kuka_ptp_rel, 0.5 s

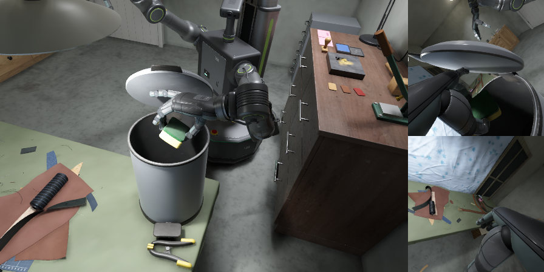R joints 123 9 32 14 -114 25, 709 21 531, 0 0 -100, 100 0 0, 114, tips 18 -13 147, 25 124 148, 5 125 149, -15 125 145, -33 123 122. L joints 69 76 53 104 -101 -54, 633 609 389, 41 -22 -89, -47 78 -41, 89, tips 23 -20 149, 33 -170 115, 4 -82 150, -15 -81 145, -33 -100 130. Torso joints 138. Camera 846 1104 856, -39 -63 -68, -88 48 6

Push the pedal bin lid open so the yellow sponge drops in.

R: PTP_REL {A1 -0.01, A2 0.00, A3 0.06, A4 -0.01, A5 -0.04, A6 0.01}
L: PTP_REL {A1 -1.79, A2 -1.58, A3 2.05, A4 1.46, A5 -1.08, A6 0.91}
L: GRIP(72.7)
L: SET_index({index_x -2.9, index_y -0.4, index_z 0.6})
